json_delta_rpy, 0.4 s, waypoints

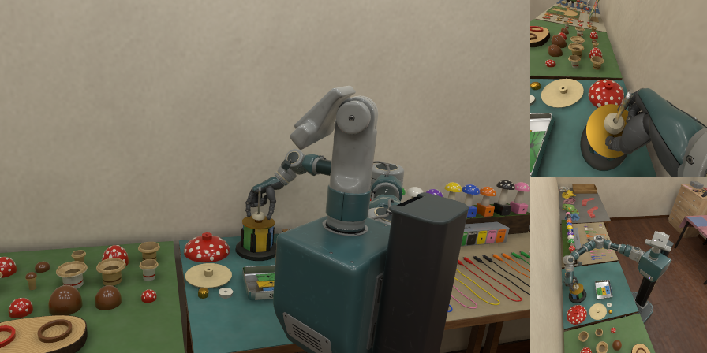R 593 -322 135, -18 32 -93, 87 50 0, 35, tips 15 12 125, 14 81 126, 6 44 68, -10 40 59, -22 40 54. Base. Camera -314 581 653, 67 -68 -29, -70 -71 5

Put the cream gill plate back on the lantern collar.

{"arm": {"position": {"x": 0.1, "y": 0.6, "z": 37.6}, "grip": 0.38, "thumb": {"thumb_x": 0.1, "thumb_y": -1.2, "thumb_z": 0.0}, "index": {"index_x": 0.0, "index_y": 1.0, "index_z": 0.0}, "middle": {"middle_x": 0.0, "middle_y": 0.0, "middle_z": 5.0}, "ring": {"ring_x": 0.0, "ring_y": 0.1, "ring_z": 3.9}, "little": {"little_x": 1.2, "little_y": -1.0, "little_z": 5.0}}}
